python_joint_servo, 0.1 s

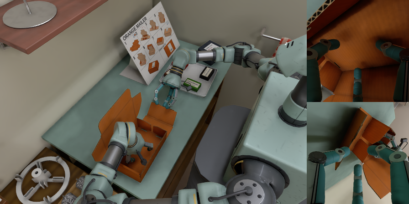R joints 44 54 -54 96 -90 75 89, 455 -176 85, -2 78 -62, -2 62 78, 40, tips 0 -26 146, 26 15 147, -26 15 147. L joints 72 33 -95 107 -126 76 145, 447 63 31, 2 -29 -96, -3 96 -29, 77, tips 0 46 147, 41 -23 147, -40 -24 147. Torso joints 407. Base. Camera 137 451 933, 33 -55 -76, -86 -51 -1
right.servo_j([0.762, 0.938, -0.951, 1.683, -1.564, 1.312, 1.559])
right.gripper.move(0.040)
right.move_thumb(0.000, -0.026, 0.146)
right.move_index(0.026, 0.015, 0.147)
right.move_middle(-0.026, 0.015, 0.147)
left.servo_j([1.265, 0.573, -1.654, 1.860, -2.201, 1.318, 2.538])
left.gripper.move(0.077)
left.move_thumb(0.000, 0.046, 0.147)
left.move_index(0.041, -0.023, 0.147)
left.move_middle(-0.040, -0.024, 0.147)
torso.move(0.407)
base.move(0.000, 0.000, 0.000)

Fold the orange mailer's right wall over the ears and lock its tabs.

right.servo_j([0.709, 0.942, -0.957, 1.542, -1.511, 1.337, 1.362])
right.gripper.move(0.044)
right.move_thumb(0.000, -0.031, 0.147)
left.servo_j([1.214, 0.583, -1.637, 1.841, -2.183, 1.253, 2.516])
left.move_thumb(0.000, 0.045, 0.148)
left.move_middle(-0.040, -0.023, 0.147)
